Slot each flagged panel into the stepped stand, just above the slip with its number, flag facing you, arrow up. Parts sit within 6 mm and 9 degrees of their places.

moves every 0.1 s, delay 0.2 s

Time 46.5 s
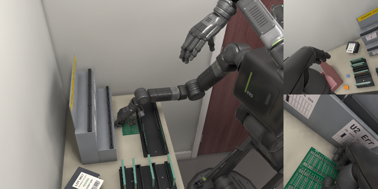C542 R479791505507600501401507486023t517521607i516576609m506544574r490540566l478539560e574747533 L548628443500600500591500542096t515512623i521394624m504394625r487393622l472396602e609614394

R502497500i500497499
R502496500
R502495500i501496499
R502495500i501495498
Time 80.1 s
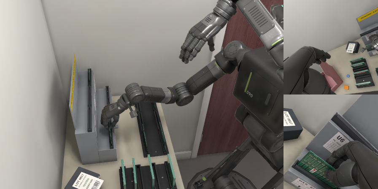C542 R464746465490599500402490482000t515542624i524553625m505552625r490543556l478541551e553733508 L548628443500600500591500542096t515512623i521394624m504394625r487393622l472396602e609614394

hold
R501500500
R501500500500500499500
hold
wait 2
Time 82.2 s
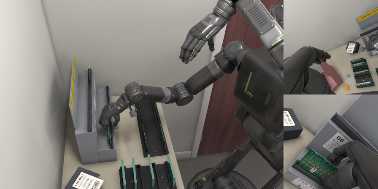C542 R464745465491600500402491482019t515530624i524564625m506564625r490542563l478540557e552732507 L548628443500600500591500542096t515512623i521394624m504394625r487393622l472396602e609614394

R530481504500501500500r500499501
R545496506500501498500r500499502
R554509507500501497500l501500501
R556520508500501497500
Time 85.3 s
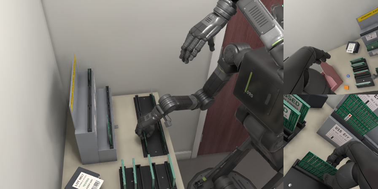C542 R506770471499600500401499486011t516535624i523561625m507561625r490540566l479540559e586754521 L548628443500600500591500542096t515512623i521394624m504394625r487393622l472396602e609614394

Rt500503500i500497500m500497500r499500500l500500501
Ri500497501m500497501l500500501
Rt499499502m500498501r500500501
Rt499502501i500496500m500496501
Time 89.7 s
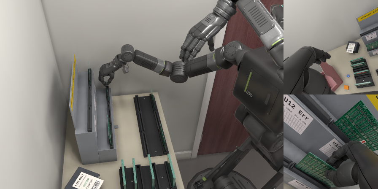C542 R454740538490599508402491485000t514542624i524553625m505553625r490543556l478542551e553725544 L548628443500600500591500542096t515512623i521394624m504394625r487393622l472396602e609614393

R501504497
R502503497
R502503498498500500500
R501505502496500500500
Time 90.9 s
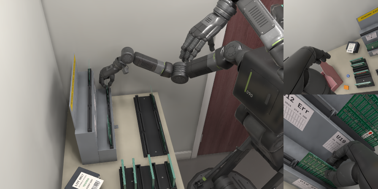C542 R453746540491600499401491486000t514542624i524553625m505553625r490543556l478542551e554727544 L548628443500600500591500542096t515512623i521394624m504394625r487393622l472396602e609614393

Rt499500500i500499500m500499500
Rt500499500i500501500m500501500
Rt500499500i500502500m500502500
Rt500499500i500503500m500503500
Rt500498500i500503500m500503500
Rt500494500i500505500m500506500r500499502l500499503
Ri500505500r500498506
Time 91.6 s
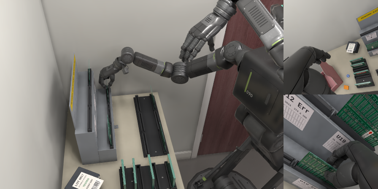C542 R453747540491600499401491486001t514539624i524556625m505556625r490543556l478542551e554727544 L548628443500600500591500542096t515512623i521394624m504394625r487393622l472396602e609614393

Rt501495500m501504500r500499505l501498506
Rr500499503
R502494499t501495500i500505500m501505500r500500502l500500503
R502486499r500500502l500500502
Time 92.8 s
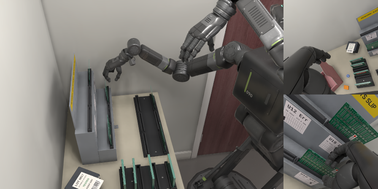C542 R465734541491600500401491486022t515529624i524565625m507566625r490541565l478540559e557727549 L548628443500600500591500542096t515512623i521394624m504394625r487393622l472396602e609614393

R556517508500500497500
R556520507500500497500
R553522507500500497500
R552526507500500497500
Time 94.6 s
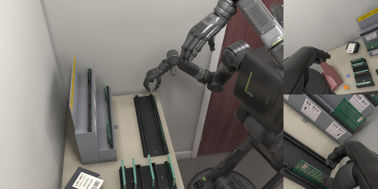C542 R517758549496600499401496486022t515529624i524565625m507566625r490540566l478540559e609749552 L548628444500600500591500542096t515512623i521394624m504394625r487393622l472396602e609615394

hold
R498505498500500499500
R498512498t500501500i500499500m500498500
R500519498t500503500i500496500m500496500
R503522499501500499500m500496500e510504491
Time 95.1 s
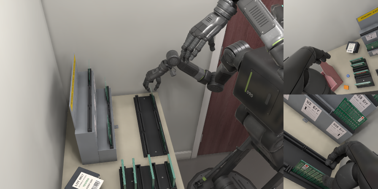C542 R516760549497600499401497486022t515529624i524565625m507566625r490540566l478540559e609749552 L548628444500600500591500542096t515512623i521394624m504394625r487393622l472396602e609615394

R504521499t500501500i500499500m500499500
R503516499t500503500i500499500m500498500
R502509500t500500501
Rt500502500
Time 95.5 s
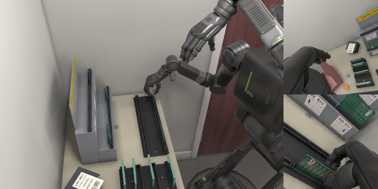C542 R517768549498600500401498486016t515531624i524562625m507562625r490540566l478540559e612751549 L548628444500600500591500542096t515512623i521394624m504394625r487393622l472396602e609614394

Rt500508498i499495499m499496499r500500498l501500499
Rt500503500i500496500m500497500r499500500l500500501
Rt500503501m500496501r500500501
Ri500498501m500497501r500500501
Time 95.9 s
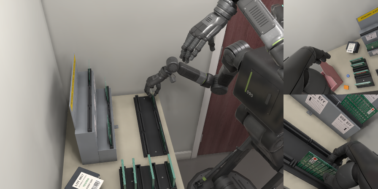C542 R518770549498600500401498486008t515536623i523559625m506559625r490540565l479539559e613751548 L548628444500600500591500542096t515512623i521394624m504394625r487393622l472396602e609614394

Rt500504500i500496500m500495500
Rt500505500i500495500m500494500
Rt500506500i500495500
Rt500501499i500498500m500499499
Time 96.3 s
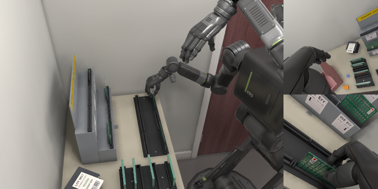C542 R518770549498600500401498486001t515538625i524555625m506554625r490540566l478539560e613751548 L548628444500600500591500542096t515512623i521394624m504394625r487393622l472396602e609614394

Rt500508497i499498499m499497498r500500499l501500499
Rt501514494i498495497m499494496r500500497l501500497
Rt502517493i498494497m499492496
Rr500500497l501500497
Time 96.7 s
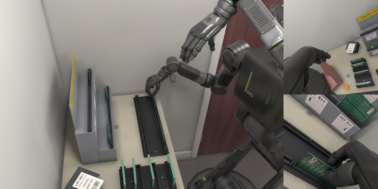C542 R518770549498600500401498486000t515540624i523553625m506553625r490540566l479540559e613751549 L548628444500600500591500542096t515512623i521394624m504394625r487393622l472396602e609614394

Ri499493497m500491495r500500497l501500498
R500494499r500500497l500500498
R500486499r500500497l500500498
R497475496t501515494r500500497l500500498
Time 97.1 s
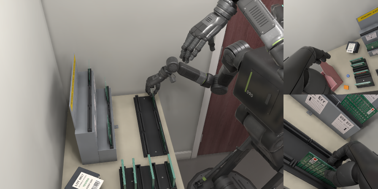C542 R518770549498600500401498486000t515541624i523553625m507552625r490540562l479540556e613751548 L548628444500600500591500542096t515512623i521394624m504394625r487393622l472396602e609614394

R492468491
R483464481501500500500m498492496r500501498l500501498
R473464471
R465467463502500501500
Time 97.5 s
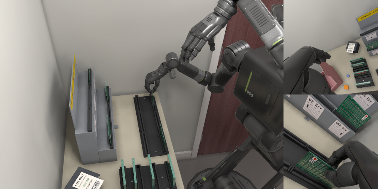C542 R516760547498600500401498486000t516541624i523553625m508552625r490540559l479540554e609750551 L548628444500600500591500542096t515512623i521394624m504394625r487393622l472396602e609614394

R461470459r499501499l500501498
R460474459502500502500e447490484
R458475458502500502500
R458478459502500502500r500501499
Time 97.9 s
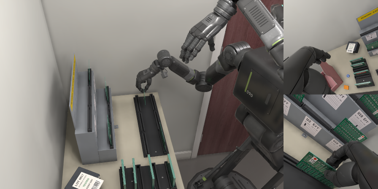C542 R502748533497600502401498486000t515541624i523553625m507552625r490541557l478541551e590747550 L548628443500600500591500542096t515512623i521394624m504394625r487393622l472396602e609614394

R457480459502500502500
R455483460502500503500
R454485461
R453489463501500502500
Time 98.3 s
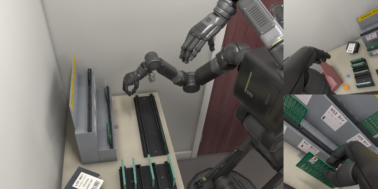C542 R485740518495600506401496486000t515541624i523553625m507552625r490542556l478541551e570742542 L548628443500600500591500542096t515512623i521394624m504394625r487393622l472396602e609614394

R452493466501500502500
R456499472
R466503482
R479505491
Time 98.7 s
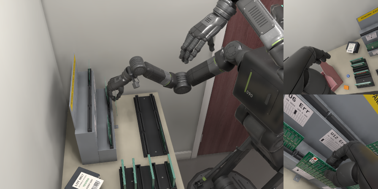C542 R466737504494599508401495486000t515541624i523553625m507552625r490542556l478541551e555733530 L548628443500600500591500542096t515512623i521394624m504394625r487393622l472396602e609614394

R491503497
R499500499
R502499499500499501500
hold
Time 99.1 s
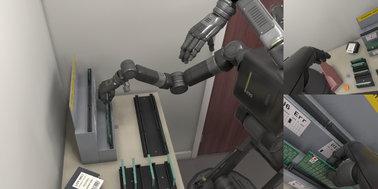C542 R458738501493599508401494486000t515541624i523553625m507552625r490542556l478541551e549728525 L548628443500600500591500542096t515512623i521394624m504394625r487393622l472396602e609614394

hold
hold
hold
R502498500
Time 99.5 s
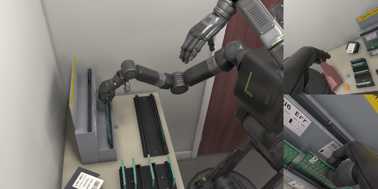C542 R458738501492599508401494485000t515541624i523553625m507552625r490542556l478541551e550729525 L548628443500600500591500542096t515512623i521394624m504394625r487393622l472396602e609614394

R503498501
hold
hold
hold
R502500500501499501500
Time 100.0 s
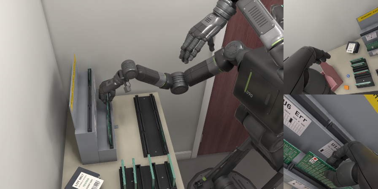C542 R458738501492599508401494485000t515541624i523553625m507552625r490542556l478541551e550729525 L548628443500600500591500542096t515512623i521394624m504394625r487393622l472396602e609614394

R502503500501497502500
R502506500
R502507500
R502507500
R502506499
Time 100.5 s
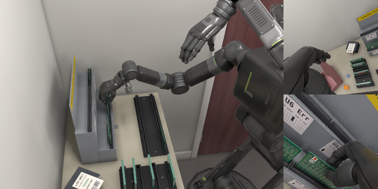C542 R458740501491599508402492483000t515541624i523553625m507552625r490542556l478541551e551730526 L548628443500600500591500542096t515512623i521394624m504394625r487393622l472396602e609614394

R501504498
R501503497
R501504499498500500500
R501505502496500500500
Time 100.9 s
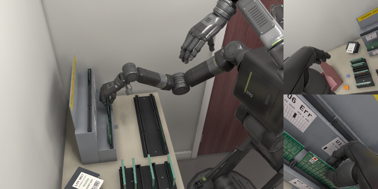C542 R458743501491599508402492483000t515541624i523553625m507552625r490542556l478541551e552731526 L548628443500600500591500542096t515512623i521394624m504394625r487393622l472396602e609614394

R501506505494500499500
R501505506494500499500
R501502504495500500500
R501500501498500500500
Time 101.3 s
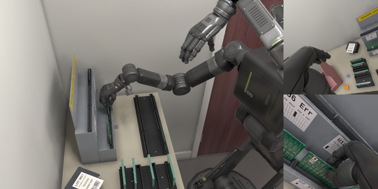C542 R458745501491600504402492483000t515541624i523553625m507552625r490542556l478541551e553732527 L548628443500600500591500542096t515512623i521394624m504394625r487393622l472396602e609614394

hold
hold
hold
Rt501508498i499497499m499495498r500501500
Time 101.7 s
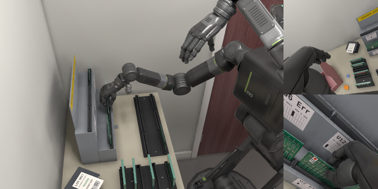C542 R458746502492600500402492483000t515541624i523553625m507552625r490542556l478541551e554733527 L548628443500600500591500542096t515512623i521394624m504394625r487393622l472396602e609614394

Rt501500500i500499500m500499500r500500499
Rt500499500i500501500m500501500r500499500
Rt500499500i500502500m500502500r500499500
Rt500499500i500503500m500503500
Rt500498500i500503500m500503500r500501500
Rt500494500i500505500m500507500r500499502l501498502
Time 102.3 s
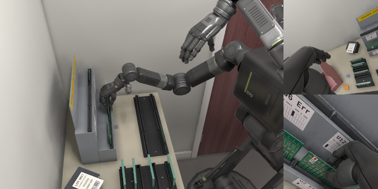C542 R458746502492600500402492483000t516539624i523555625m506554625r490541556l478541551e554733527 L548628443500600500591500542096t515512623i521394624m504394625r487393622l472396602e609614394

Rr500499506l500498505
Ri500504500m500504500r500499504l500499504
Rt500498500r500500503l500499506
R501494500t500495500i500505500m500504500r500501504
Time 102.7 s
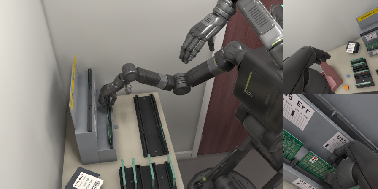C542 R458746502492600500402492483011t515534624i523560625m506561625r490540560l478539554e554733527 L548628443500600500591500542096t515512623i521394624m504394625r487393622l472396602e609614394

R501486500l501500504
R502477499
R504471498r500500502
R511472495t500499500
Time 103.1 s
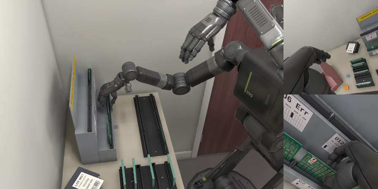C542 R458744503492600500402492483020t515530624i523564625m506564625r490541564l479539559e553732528 L548628443500600500591500542096t515512623i521394624m504394625r487393622l472396602e609614394

R524478490r500499501
R538487484
R548497480500500499500
R551504479500501498500
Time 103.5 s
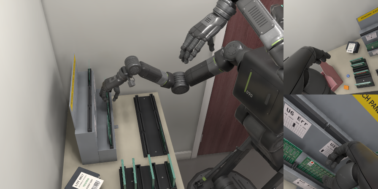C542 R464734500491600500402492483021t515529624i524565625m506565625r490541566l479539560e552730527 L548628443500600500591500542096t515512623i521394624m504394625r487393622l472396602e609614394

R553510478
R552513478500501498500
R552515478500501497500
R552517478500501497500
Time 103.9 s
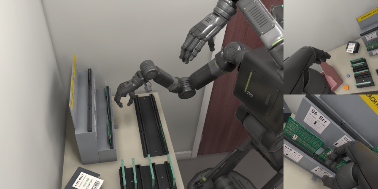C542 R483736492493600500401493484021t515528624i524565625m506565625r490540566l479539560e560739527 L548628443500600500591500542096t515512623i521394624m504394625r487393622l472396602e609614394

R551519478500501497500
R550521479
R549523479500501498500
R547525480
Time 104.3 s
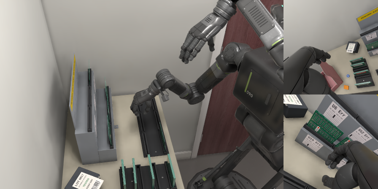C542 R503744484496600500401496486021t515528624i524565625m506565625r490540566l479539560e572747525 L548628443500600500591500542096t515512623i521394624m504394625r487393622l472396602e609614394

R544526481500500498500
R537525484
R528520488500500499500
R516512493
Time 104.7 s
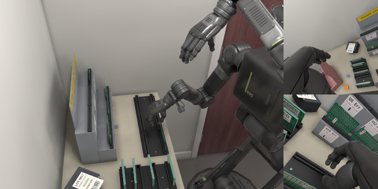C542 R521754476497600500401497487021t515528624i524565625m506565625r490540566l479539560e587754524 L548628443500600500591500542096t515512623i521394624m504394625r487393622l472396602e609614394

R507505496
hold
hold
hold
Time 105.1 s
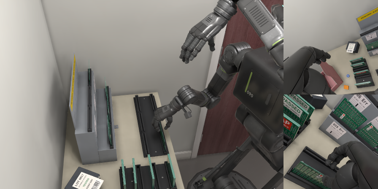C542 R526758474498600500401498487022t515528624i524565625m506565625r490540566l479539560e594756525 L548628443500600500591500542096t515512623i521394624m504394625r487393622l472396602e609614394

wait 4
R500500499
hold
hold
hold
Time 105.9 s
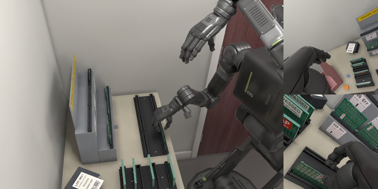C542 R526758474498600500401498487022t515528624i524565625m506565625r490540566l479539560e594756525 L548628443500600500591500542096t515512623i521394624m504394625r487393622l472396602e609614394

R503505500
R504511500t500502500i500499500m500497500
R506518501t500504500i500497500m500496500
R506521500t500504500
R505521500t499500500i500501500m500499500
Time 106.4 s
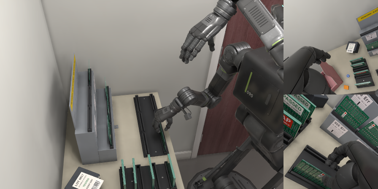C542 R527761474498600500401498487020t515529624i523565625m506564625r490540566l479539560e596756526 L548628443500600500591500542096t515512623i521394624m504394625r487393622l472396602e609614394

R504518500t500505499i500499500m500497499l500500499
R502510500t500501500m500499500l500499500
Rt500503499i500499500m500498499
Rt501508498i499496499m500496499r500500498l500500498
